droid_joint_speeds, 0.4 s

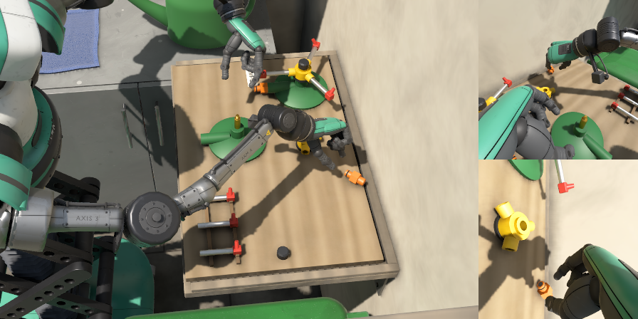R joints 75 1 -65 52 29 -54 -8, 711 36 81, 45 -36 -82, 64 77 1, 16, tips 15 26 124, 16 69 128, 6 44 72, -10 40 63, -21 40 57. L joints 48 63 -35 94 112 -67 3, 503 224 152, -30 -60 -74, -90 44 1, 33, tips 15 -14 124, 15 -80 126, 6 -44 75, -10 -40 66, -22 -39 60. Torso joints 264. Base. Camera 436 -788 1191, 4 60 -80, 100 -6 1

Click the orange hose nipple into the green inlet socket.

[0.15, -0.15, -0.24, -0.51, 0.34, 0.36, -0.11, 0.71, 0.000, 0.000, 0.000, -0.001, -0.003, -0.003, 0.000, 0.000, 0.002, 0.000, 0.002, 0.003, 0.000, 0.000, 0.003, 0.22, -0.51, -0.15, -0.59, 0.04, -0.42, -0.46, 0.66, 0.000, 0.000, 0.000, 0.000, 0.000, 0.000, 0.000, 0.000, 0.000, 0.000, 0.000, 0.000, 0.000, 0.000, 0.000, 0.002, 0.000, 0.000, 0.000]
